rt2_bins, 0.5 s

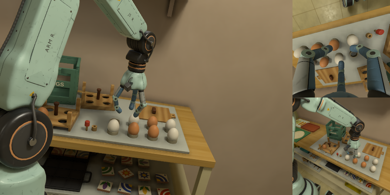R 328 -257 115, 1 1 -100, 72 70 1, 52, tips 0 -34 146, 30 17 146, -29 17 146. Base. Camera -518 -192 488, 93 -13 -35, -7 -98 18

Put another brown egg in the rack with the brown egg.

0 127 109 111 128 129 129 162 128 128 128 128 128 128 128 128 128 128 128 128
